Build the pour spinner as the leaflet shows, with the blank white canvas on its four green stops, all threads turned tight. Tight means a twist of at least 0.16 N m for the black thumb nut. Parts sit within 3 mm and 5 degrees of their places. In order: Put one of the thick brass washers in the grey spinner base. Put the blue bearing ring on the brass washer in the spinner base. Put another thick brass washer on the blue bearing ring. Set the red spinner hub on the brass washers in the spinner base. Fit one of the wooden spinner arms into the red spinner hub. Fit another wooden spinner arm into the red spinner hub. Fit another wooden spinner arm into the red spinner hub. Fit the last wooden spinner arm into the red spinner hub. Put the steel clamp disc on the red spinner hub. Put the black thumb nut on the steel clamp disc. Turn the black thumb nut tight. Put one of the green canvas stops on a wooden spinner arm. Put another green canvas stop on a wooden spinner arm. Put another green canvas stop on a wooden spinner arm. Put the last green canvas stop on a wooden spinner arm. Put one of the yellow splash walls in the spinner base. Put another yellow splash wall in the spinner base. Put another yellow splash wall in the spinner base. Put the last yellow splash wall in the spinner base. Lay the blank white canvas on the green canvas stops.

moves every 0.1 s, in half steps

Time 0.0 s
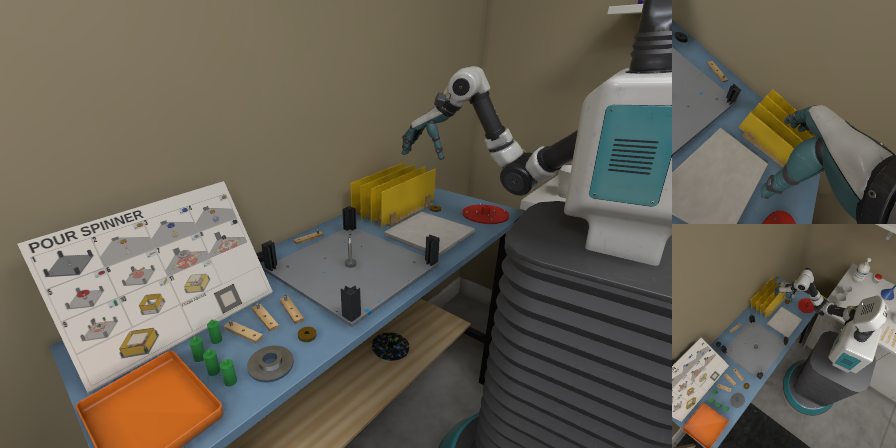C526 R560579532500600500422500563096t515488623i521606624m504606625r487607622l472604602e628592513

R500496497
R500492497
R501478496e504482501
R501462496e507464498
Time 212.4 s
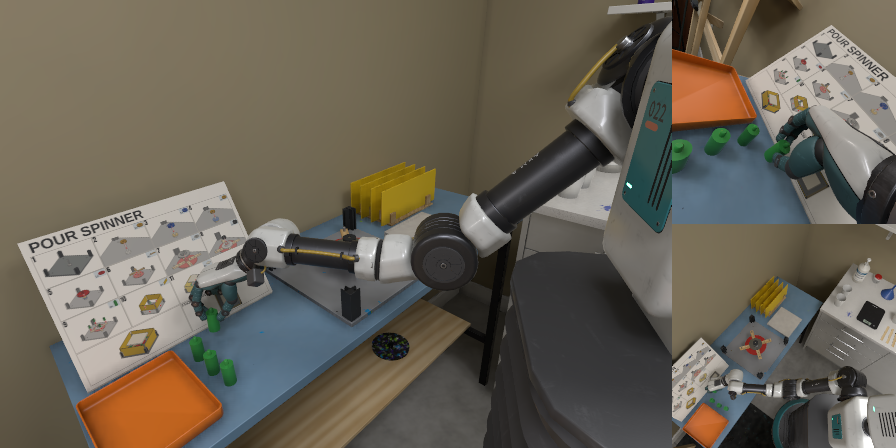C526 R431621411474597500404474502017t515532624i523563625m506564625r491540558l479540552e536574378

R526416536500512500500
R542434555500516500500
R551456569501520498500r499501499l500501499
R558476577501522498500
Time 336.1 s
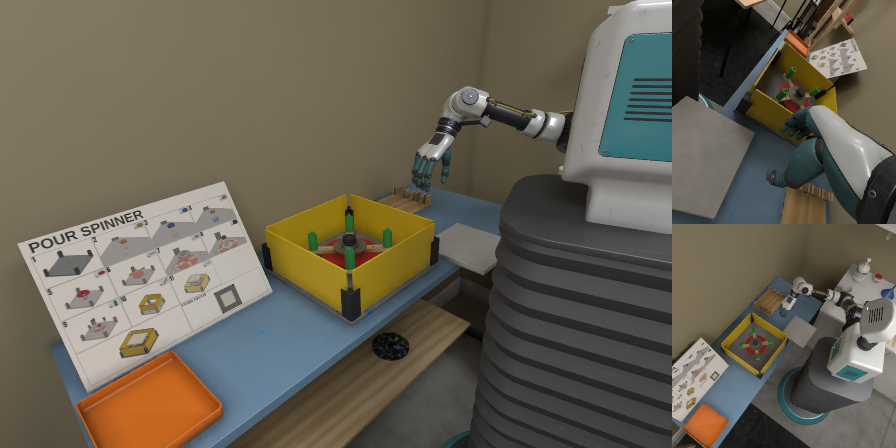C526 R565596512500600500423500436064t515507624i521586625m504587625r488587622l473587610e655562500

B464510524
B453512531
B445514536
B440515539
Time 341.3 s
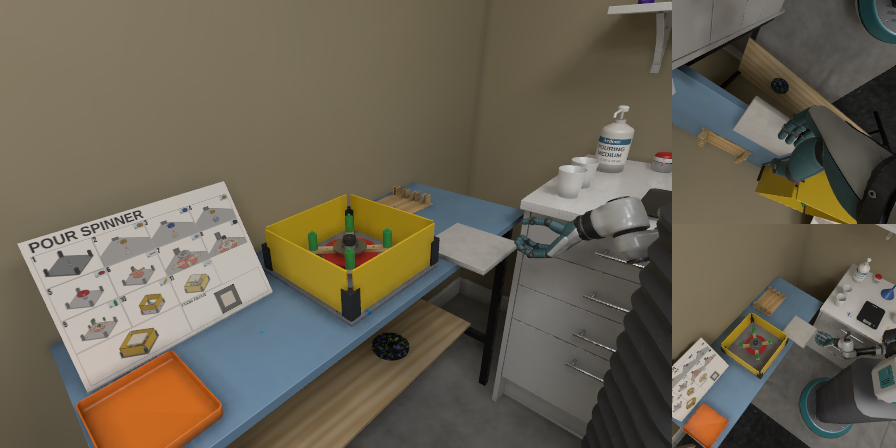C526 R616618473432500574499600499032t515523624i521570625m504570625r488571622l472573609e717577412

R491580506
R490584507
R491570506
R493550502
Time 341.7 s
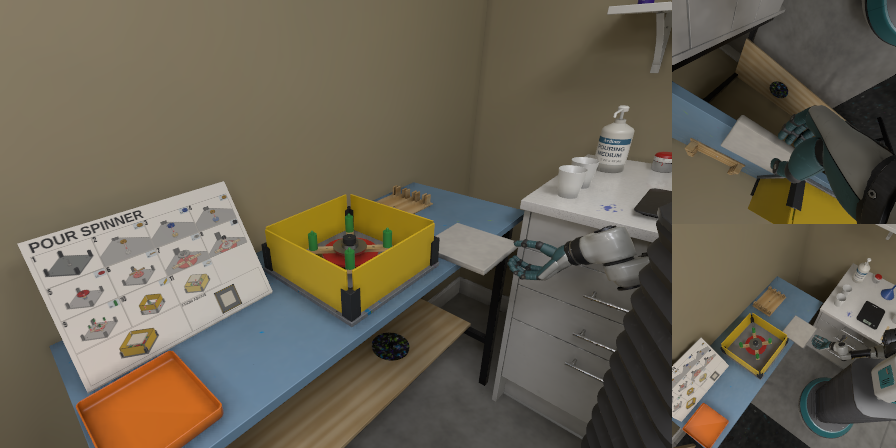C526 R614635475432499573499600500032t515523624i521570625m504570625r488571622l472573609e711581411

R497526500
R498506499500498497500
hold
R498498499500500500500
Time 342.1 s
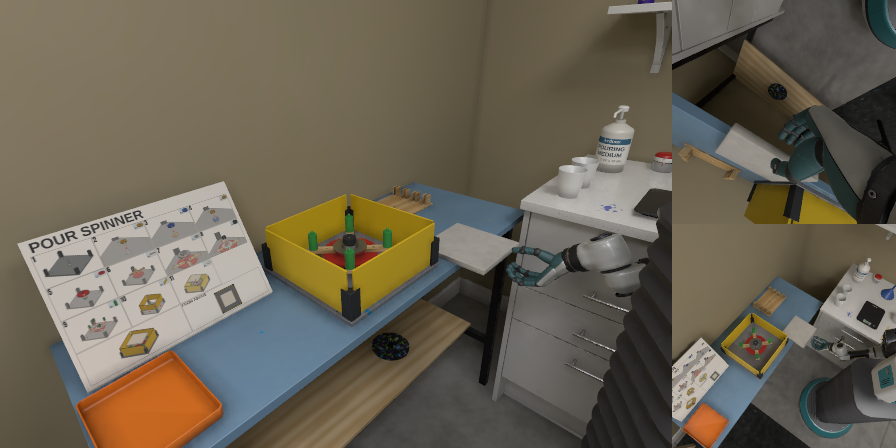C526 R614638475432500573500600500032t515523624i521570625m504570625r488571622l472573609e710582411

hold
hold
R490496507
R483496517
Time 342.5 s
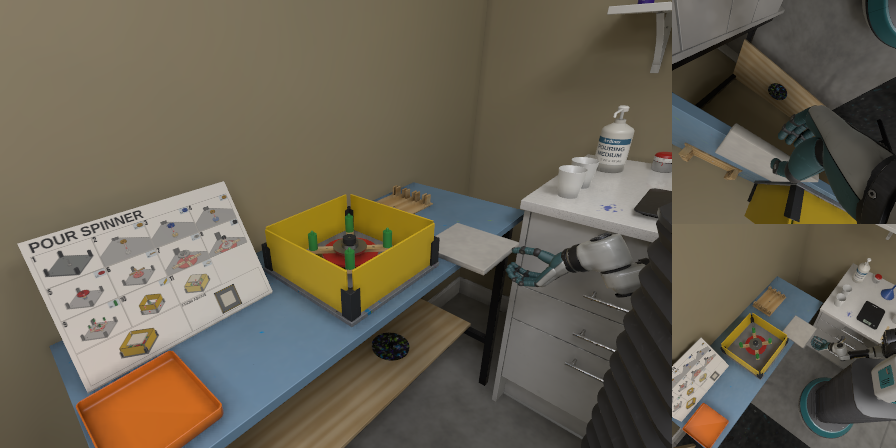C526 R613638475432500573500600500032t515523624i521570625m504570625r488571622l472573609e709582412

R469496532501498498500
R458496541
R453496545
R457498543
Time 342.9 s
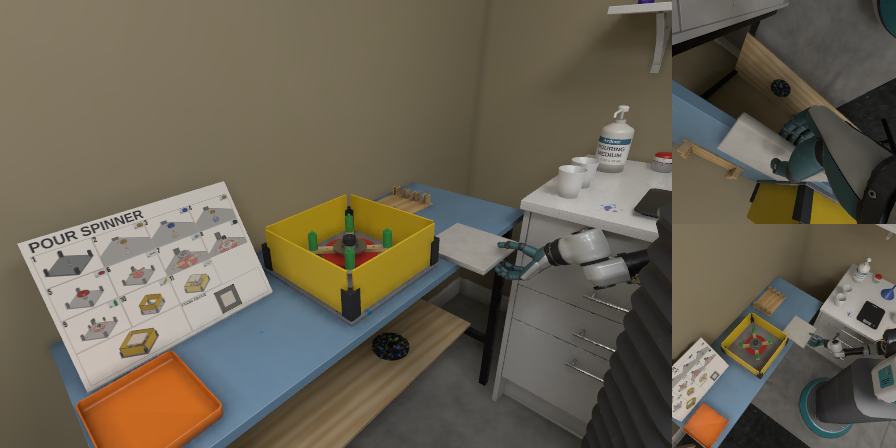C526 R607638482431500572500600500032t515523624i521570625m504570625r488571622l472573609e703585418

R463496537
R468496531
R477496521
R484496515t500506500i500495500m500495500r500494500l500495500
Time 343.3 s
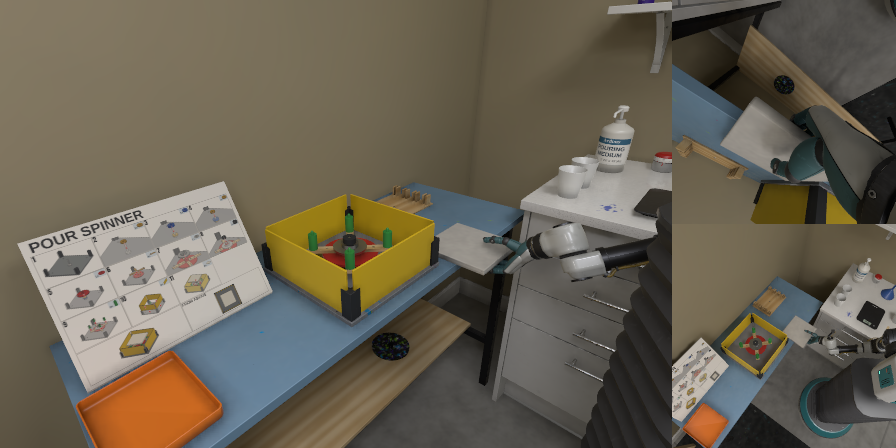C526 R599638490431500572500600500032t515523624i521570625m504570625r488571622l472573609e696587422

R491496506t500510500
R496494499t500505500i500495500m500495500r500494500l500495500
R497492498t500505500i500494500m500495500r500494500l500495500
R498492499t500504500i500495500m500495500r500494500l500495500
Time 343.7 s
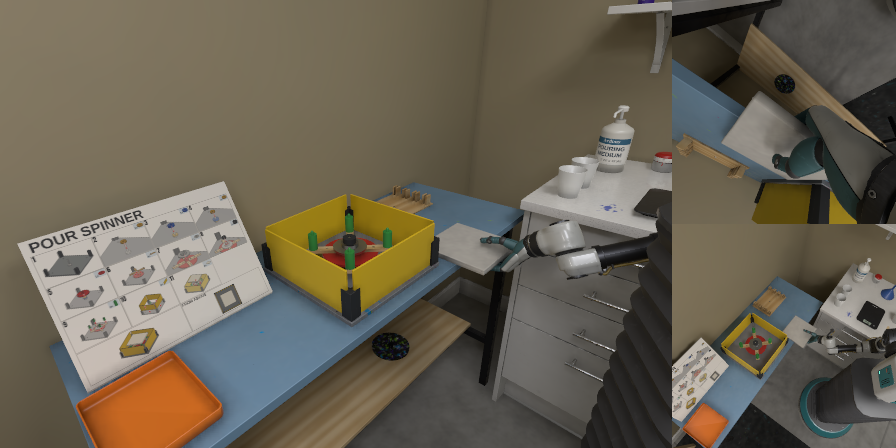C526 R598637491431500572500600500019t515530624i521564626m504564625r488564622l472567609e695588423

Ri500494500m500495500r500494500l500495500
Rt500504500i500494500m500495500r500494500l501500500
Rt500504500i500494500m500495500r500494500l500501500
Rt500505500i500494500m500495500r500494500l500502500
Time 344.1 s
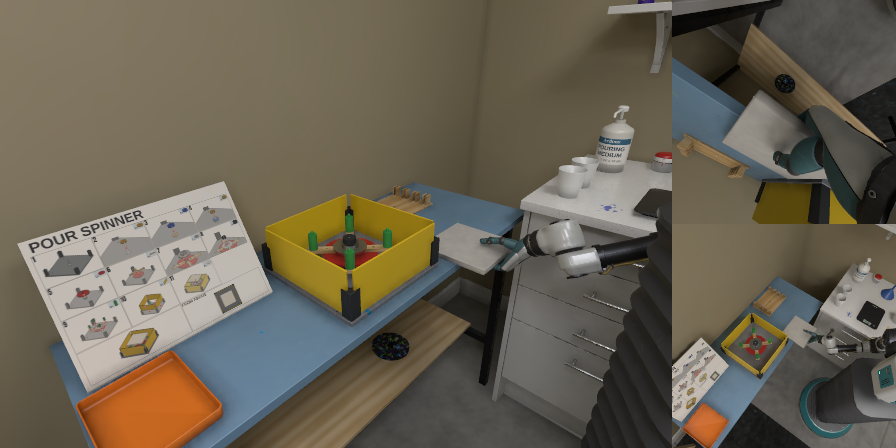C526 R598637491431500573500600500007t515535625i521557626m504558626r487557622l473564609e696587423

Rt500505500i500494500m500495500r500494499
Rt500505500i500498500m500495500r500499499
R498496499t500501500i500497499m500499500r500498499
R498492499t501507497i499496498m500500499
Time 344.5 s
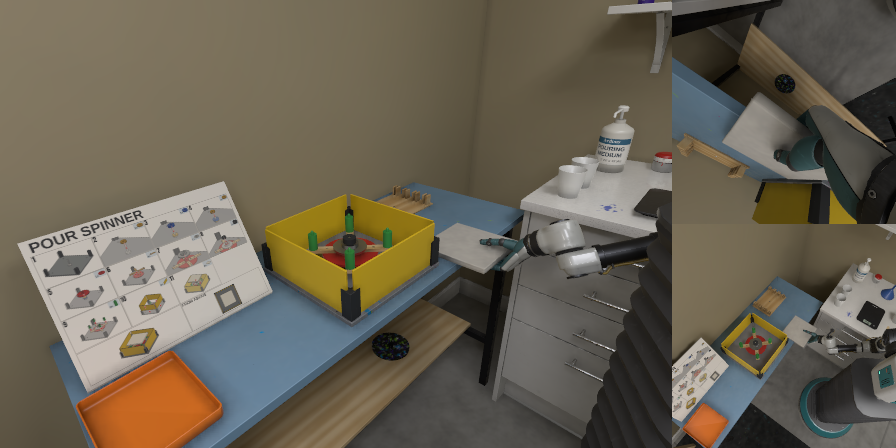C526 R598637491431500573500600500001t515538625i521554626m504554626r487554622l472565609e696587423

R498484499t501511495i499493497m500498498r500499500
R498466499t501514495i499492497m500497498r500498499
R498448499
R498420499t501512496
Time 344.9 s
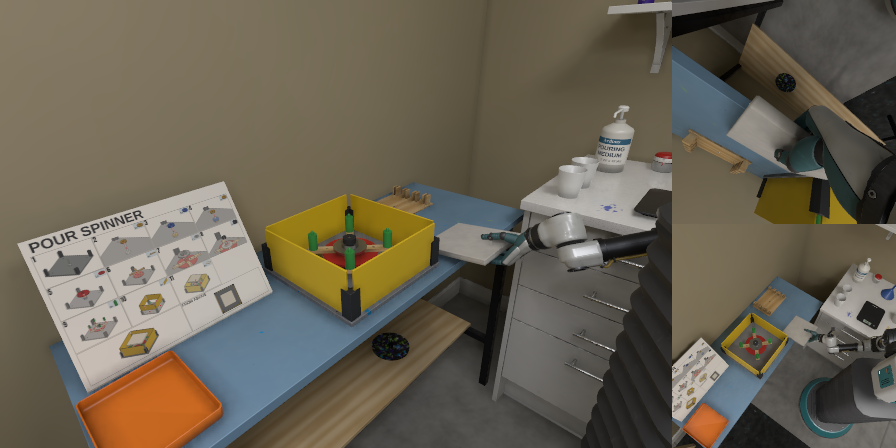C526 R598632491431500572501600500000t515540624i521553626m504554625r487553622l472565609e698586424

R500398500
R507390500500502500500
R513390499
R517390490
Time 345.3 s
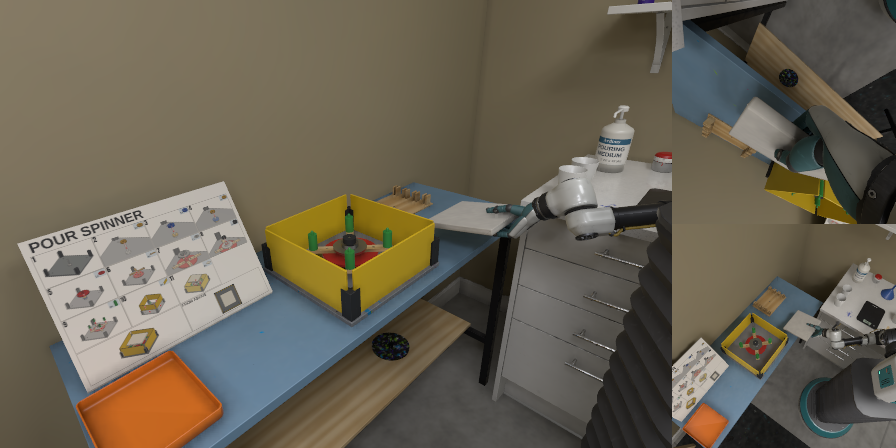C526 R600609492431501573501600500000t515540624i521553626m504554625r487553621l472565609e705578435

R518394479500500500500
R514416473500498500500
R507442473498498499500
R503468482
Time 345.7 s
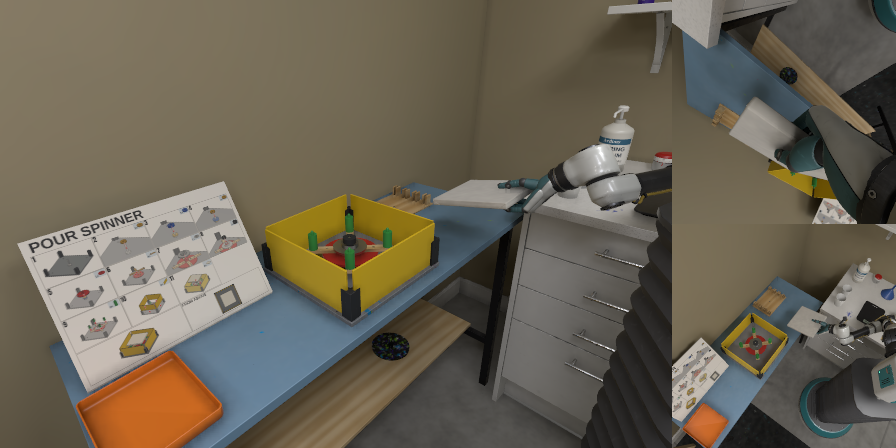C526 R604592487430502572502600499000t515540624i521553626m504554625r487553621l472565609e711564451

hold
hold
hold
R495498496
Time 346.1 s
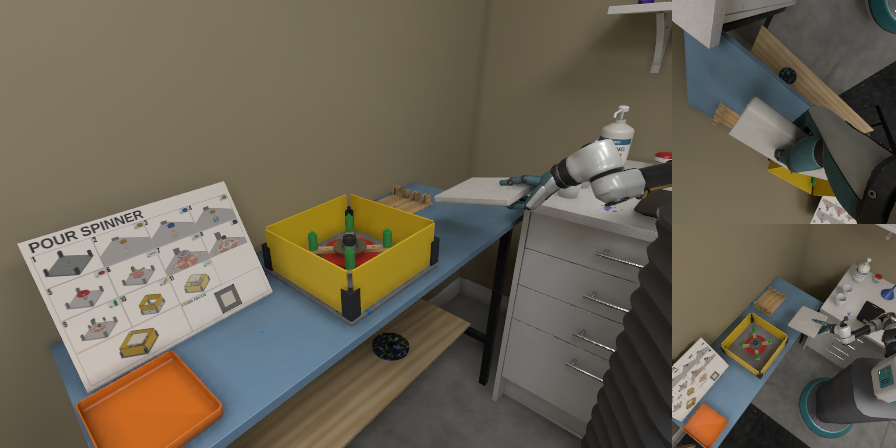C526 R604590487431502572502600498000t515540624i521553626m504554625r487553621l472565609e712563452

hold
B503502500
B510504500
B517508499
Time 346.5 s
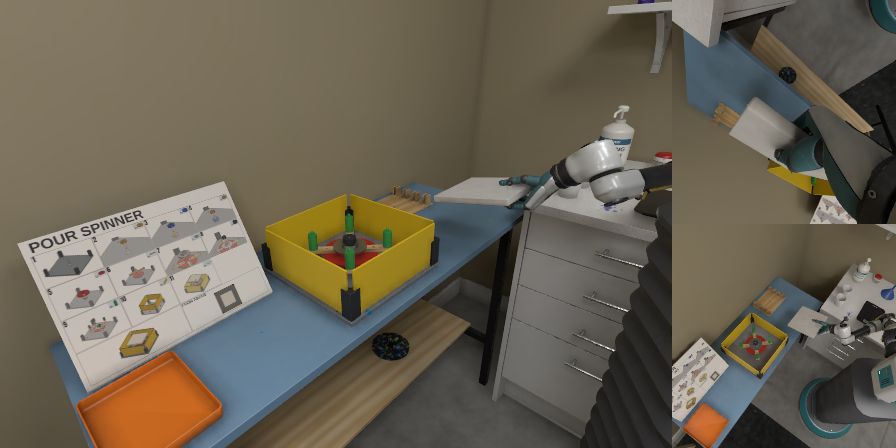C526 R603590486431502572501600499000t515540624i521553626m504554625r487553621l472565609e710564451

B524511499
B531514500
B537516500
Ri500491497r501499500 B541519499
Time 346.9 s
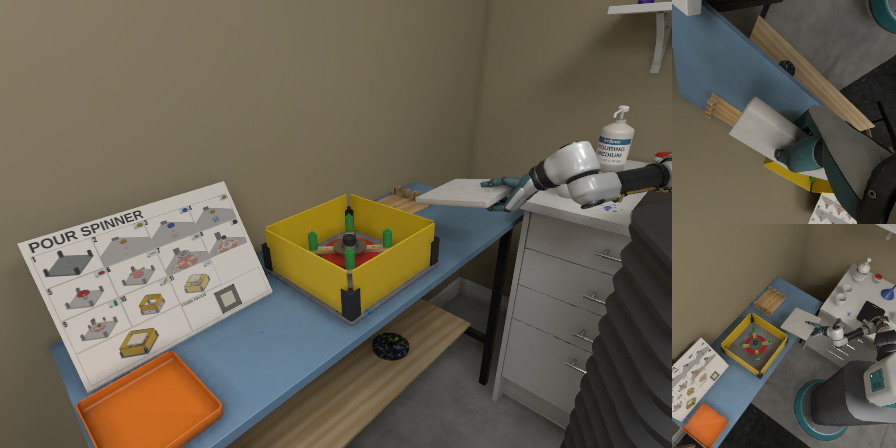C526 R589590484431502572502600498000t515540624i521553626m504554625r487553621l472565609e696564449

B545521499
B549522499
B552523499
B553524499
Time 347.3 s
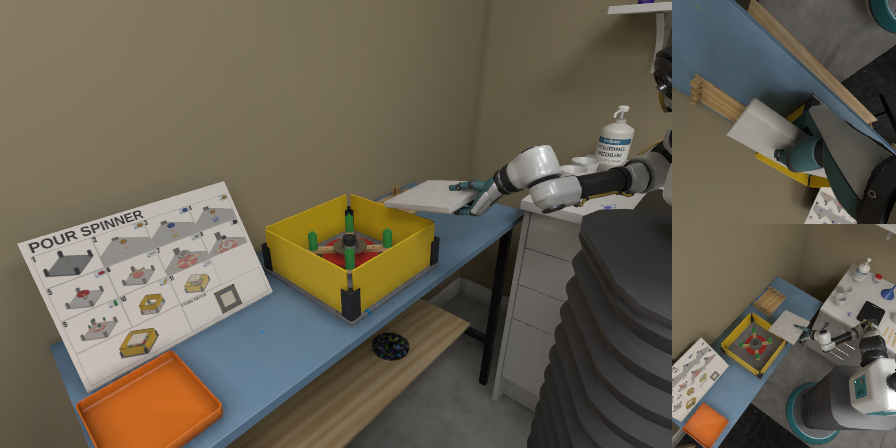C526 R567590481431502572501600499000t515539624i522553626m504554625r488554622l472565609e674564445

B553524499
B553524499
B554525499
B550524499
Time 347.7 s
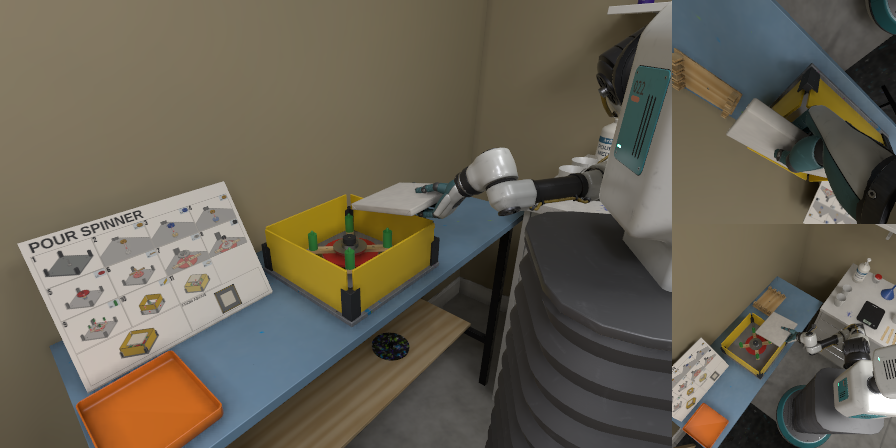C526 R549591481431502572501600498000t515539624i522553626m504554625r488554622l472565609e649567439

R468498472503500500500 B547522499
R476506478 B543520499
R487510488 B537517499
R494510495 B531513499
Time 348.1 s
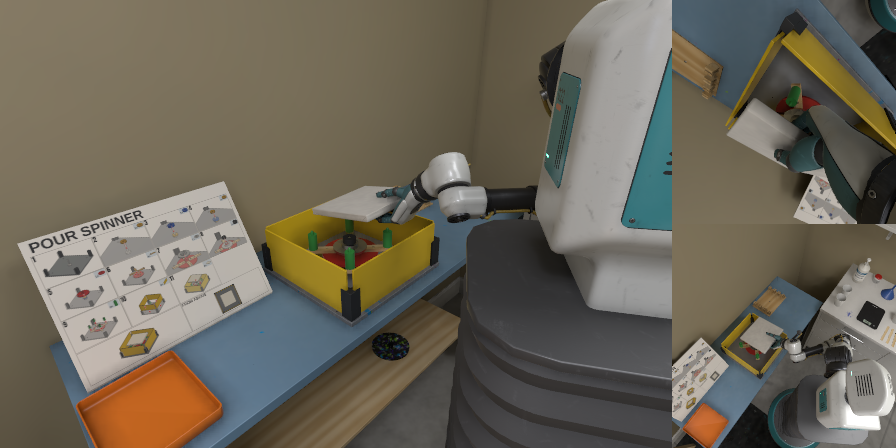C526 R522590474431502572501600499000t515539624i522553626m504554625r488554622l472565609e627571430

B525510500
B519508500
B512505500
B505502499
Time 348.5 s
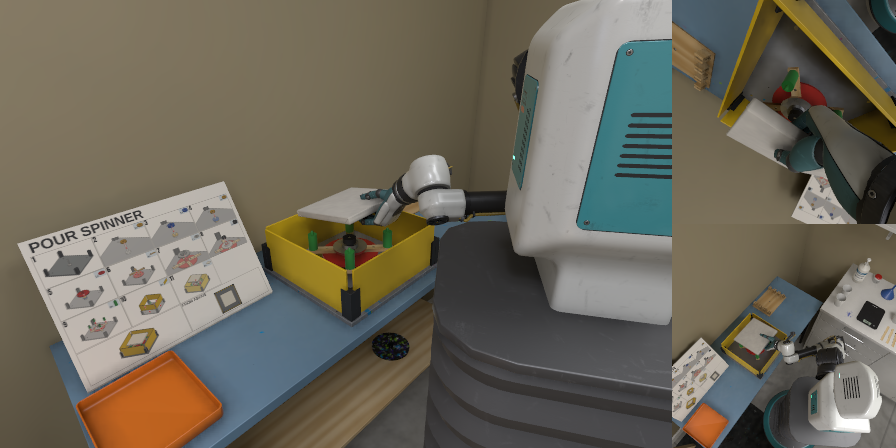C526 R513590474431502572502600499000t515539624i522553626m504554625r488554622l472565609e618572429

hold
hold
hold
R484504491500500500500
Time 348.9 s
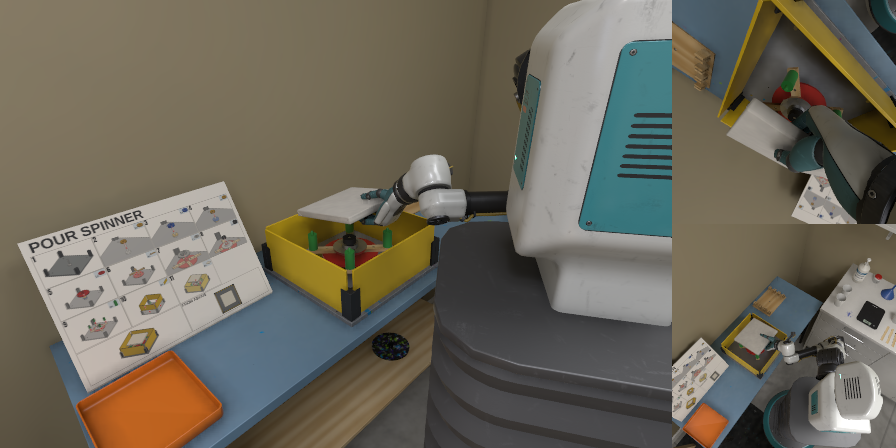C526 R514590474431502572501600499000t515539624i522553626m504554625r488554622l472565609e617572429

hold
R484504488
hold
hold
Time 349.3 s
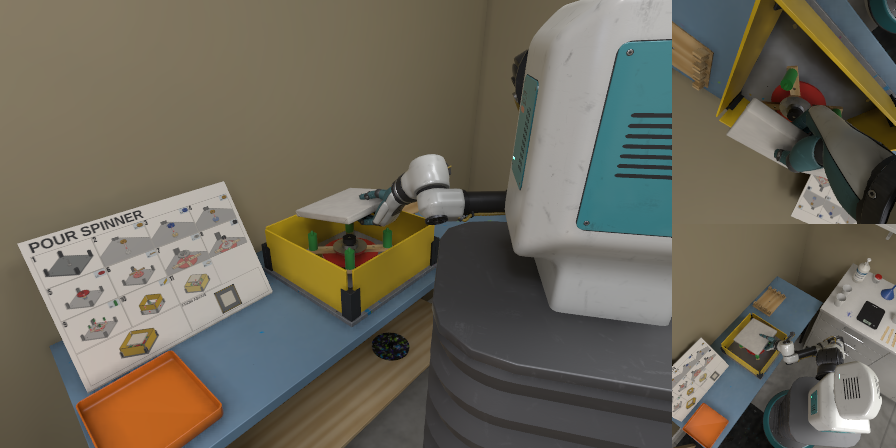C526 R513590473431502572501600498000t515539624i522553626m504554625r488554622l472565609e617572429

hold
hold
R487522491503502500500
R486540492
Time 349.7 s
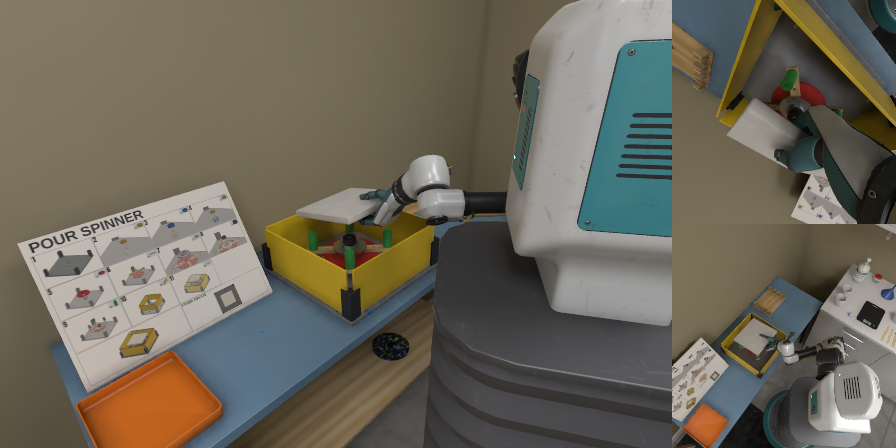C526 R513591474431502572501600498000t515539624i522553626m504554625r488554622l472565609e617574426

R485548489
R488544489
R491530491
hold
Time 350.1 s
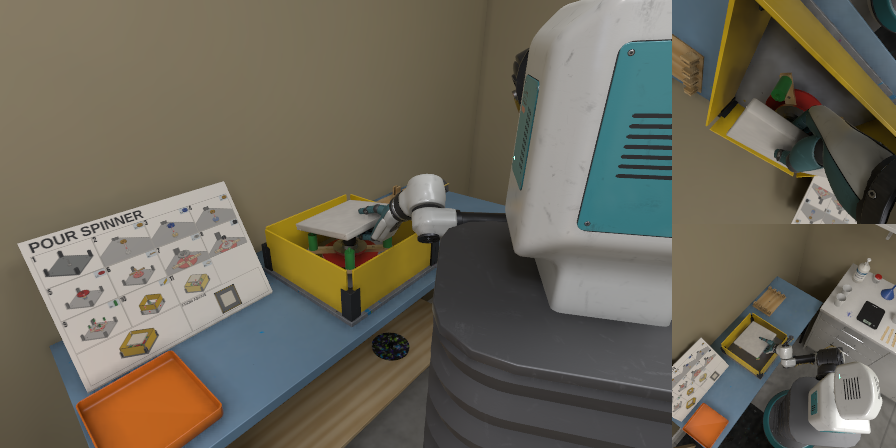C526 R512600473431502573501600499000t515539624i522553626m504554625r488554622l472565609e614580416

R494504495
hold
R492502494
R488510499500498503500
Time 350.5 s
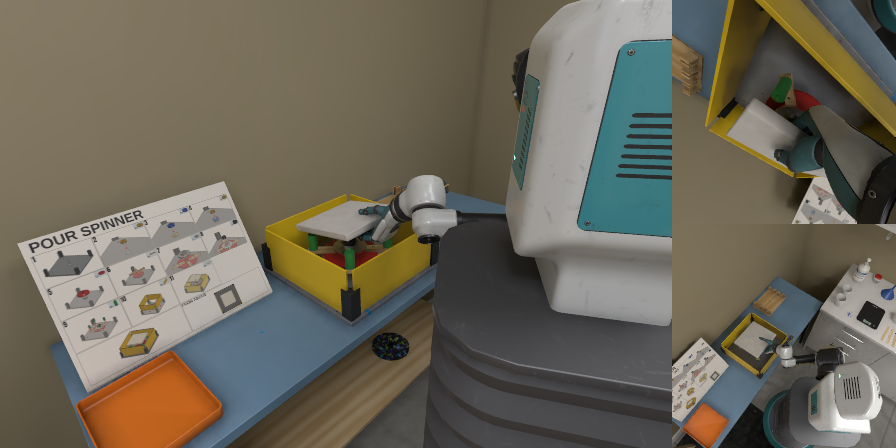C526 R512600473431502573501600499000t515539624i522553626m504554625r488554622l472565609e614580416

R486520502498496503500
R490526500
R492524497
R497522490
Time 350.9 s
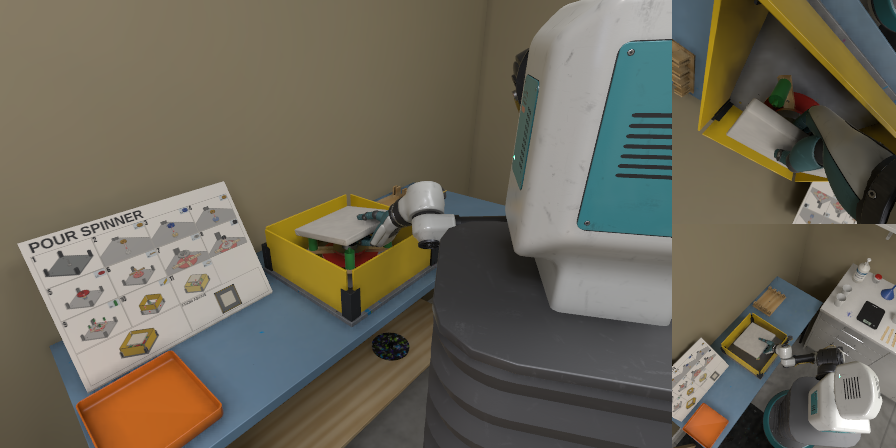C526 R511605474430502571500600498000t515539624i522553626m504554625r488554622l472565609e614580416

R502520487
R504520488
R501518491t502513495m501498499
R498518493
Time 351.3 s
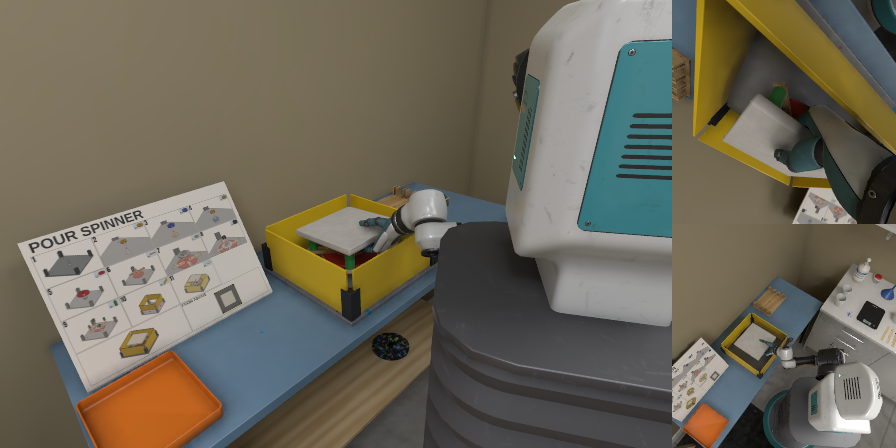C526 R512608472430501571500600498000t515539624i522553626m504554625r488554622l472565609e615581413

R495514496
R492508497
R494504498
hold
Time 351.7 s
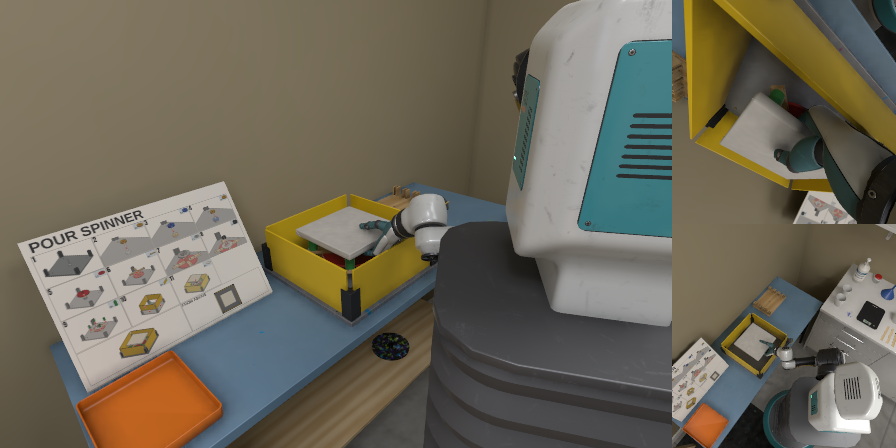C526 R512610472430501571499600498000t515539624i522552626m505554625r488553622l472565609e615581411

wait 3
Rt501507498i499496499m500499500r500499500
Rt500501500i500501500m500501500r500501500
Rt500498500i500502500m500502500r500502500l500502500
Rt500496500i501506501m500505500r500504500l500505500
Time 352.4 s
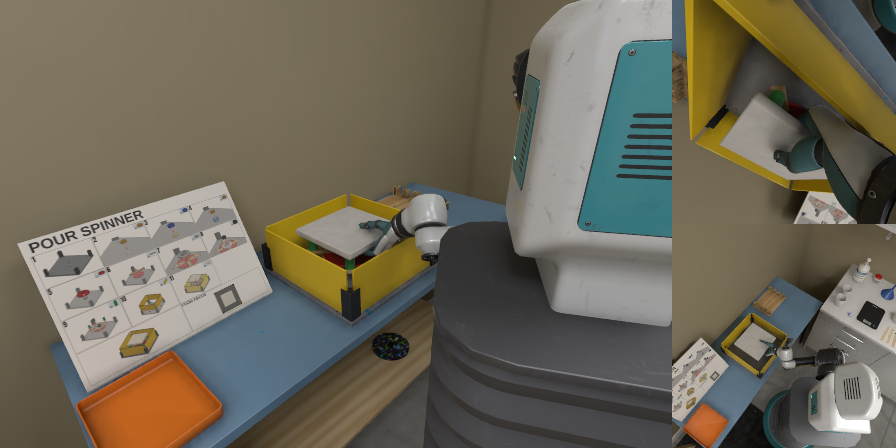C526 R512610472430501571500600498002t515537625i522553626m505555625r488555622l472566609e615581412

Rt500493499i500513501m500507500r500508500l500507500
Rt500493499i500509499m500506500r500508500l500503500
Rt500496500i499504499l500497500
Rt500499500m500502500l500494500
